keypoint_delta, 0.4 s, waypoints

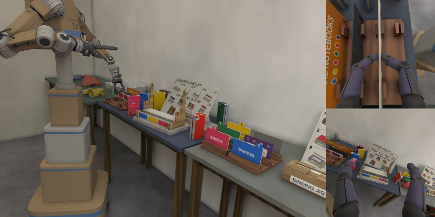R -293 69 1265, 73 20 65, 67 -35 -65, 126, tips 0 -74 146, 0 74 147. L -330 423 1879, 36 82 -45, -79 0 -62, 0, tips 0 6 145, 0 -8 146. Base. Camera 506, 1 28 96, 100 -5 0

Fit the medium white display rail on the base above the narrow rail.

R500500500 L525363557516483486515483487t500470479i500543465 B500500500
